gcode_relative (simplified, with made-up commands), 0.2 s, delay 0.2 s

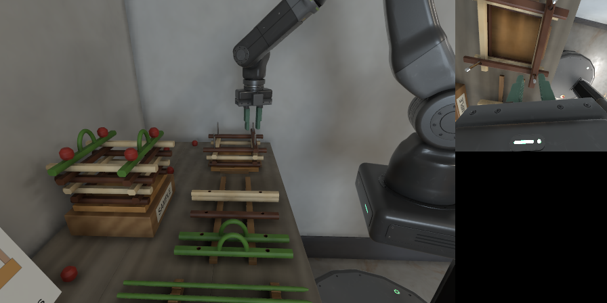R 507 -135 163, 0 0 -100, -84 -55 0, 27. Base. Camera 331 597 397, 31 -86 -40, -94 -34 -1

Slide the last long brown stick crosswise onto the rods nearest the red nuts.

G91 G1 X-6.1 Y52.6 Z-4.2 A-0.3 B0.0 C14.4 S26.9
